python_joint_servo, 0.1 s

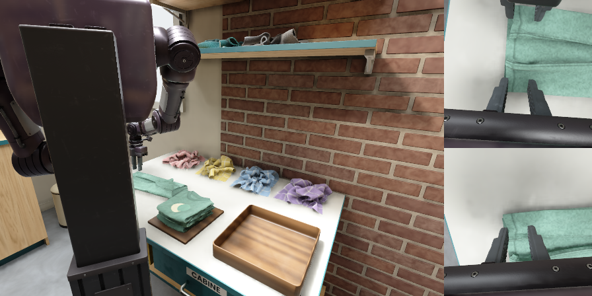R joints 34 -5 -14 43 -34 -77 -85, 562 -64 45, -5 5 -100, -74 -68 0, 28. L joints 3 -8 -16 80 -6 -69 -26, 490 15 44, 21 -23 -95, -73 -68 0, 29. Torso joints 889. Base. Camera -618 -91 530, 89 -34 -32, -35 -94 1
right.servo_j([0.595, -0.089, -0.243, 0.753, -0.594, -1.342, -1.485])
right.gripper.move(0.028)
left.servo_j([0.052, -0.145, -0.277, 1.393, -0.104, -1.210, -0.454])
left.gripper.move(0.029)
torso.move(0.889)
base.move(0.000, 0.000, 0.000)

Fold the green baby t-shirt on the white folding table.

right.servo_j([0.622, -0.090, -0.282, 0.668, -0.555, -1.278, -1.505])
left.servo_j([0.061, -0.143, -0.275, 1.340, -0.104, -1.166, -0.456])
